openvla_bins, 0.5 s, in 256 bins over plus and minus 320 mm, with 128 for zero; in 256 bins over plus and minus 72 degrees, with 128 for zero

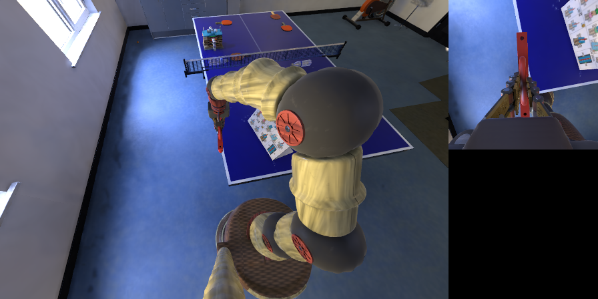R -25 -124 799, -1 35 94, 100 -4 2, 12. Base. Head -3 60. Camera 1038, 0 -49 -87

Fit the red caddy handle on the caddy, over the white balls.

128 128 128 128 128 128 0 126 174 108 128 128
